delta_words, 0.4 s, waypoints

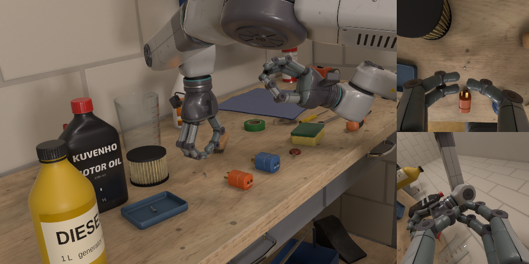R 131 180 898, -87 -42 -25, 22 -80 56, 0, tips 0 -11 145, 12 12 146, -12 -6 141. L -17 343 867, 0 100 0, 69 0 72, 10, tips 0 15 129, 12 -13 130, -12 -13 130. Camera 1298, -3 31 95, 100 9 0

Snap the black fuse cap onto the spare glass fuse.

R right 0t500518491i500474486m500495497 L left 50 up 32 near 71 cw 13 open 1t500500501i500499501m500499500
